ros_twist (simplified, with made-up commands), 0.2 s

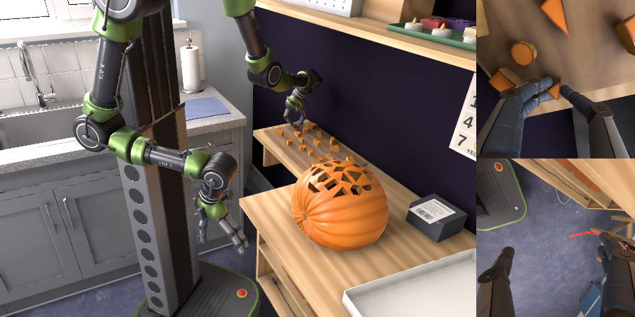R 257 -203 67, 31 -6 -95, 94 -14 31, 126, tips 0 -75 146, 12 74 147, -12 74 147. L 170 689 34, 2 12 -99, -92 -39 -7, 11, tips 0 14 146, 12 -13 147, -12 -14 147. Base. Camera 626 -830 778, -39 76 -52, 90 45 -1

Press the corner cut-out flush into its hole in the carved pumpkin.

right_twist: {linear: {x: 0.000, y: 0.000, z: 0.000}, angular: {x: 0.00, y: 0.00, z: 0.00}}
right_gripper: {position: 0.126}
right_thumb: {thumb_x: 0.000, thumb_y: 0.000, thumb_z: 0.000}
right_index: {index_x: 0.000, index_y: 0.000, index_z: 0.000}
right_middle: {middle_x: 0.000, middle_y: 0.000, middle_z: 0.000}
left_twist: {linear: {x: 0.000, y: 0.000, z: 0.000}, angular: {x: 0.00, y: 0.00, z: 0.00}}
left_gripper: {position: 0.007}
left_thumb: {thumb_x: 0.000, thumb_y: 0.017, thumb_z: 0.001}
left_index: {index_x: 0.000, index_y: 0.014, index_z: 0.000}
left_middle: {middle_x: 0.000, middle_y: -0.009, middle_z: 0.001}
cmd_vel: {linear: {x: 0.000, y: 0.000}, angular: {z: 0.00}}
